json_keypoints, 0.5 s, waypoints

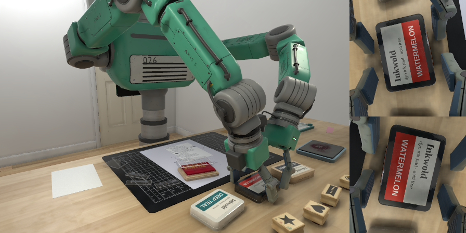R 589 -68 766, -2 34 -94, 100 7 0, 83. L 586 -24 776, 3 -47 -88, -100 -7 0, 83. Base. Camera 869 -476 1042, -80 55 -23, 56 83 0
{"right": {"points": [591.8, -109.1, 878.4, 537.7, -71.4, 765.7, 640.5, -64.7, 765.6]}, "left": {"points": [582.8, 32.6, 881.8, 534.7, -27.1, 776.1, 637.5, -20.3, 775.7]}, "base": [0.0, 0.0, 0.000]}

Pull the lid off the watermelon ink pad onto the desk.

{"right": {"points": [591.6, -109.6, 878.3, 553.6, -70.9, 765.5, 624.4, -66.3, 765.6]}, "left": {"points": [582.7, 32.9, 882.2, 550.7, -25.8, 776.4, 621.5, -21.0, 776.2]}}
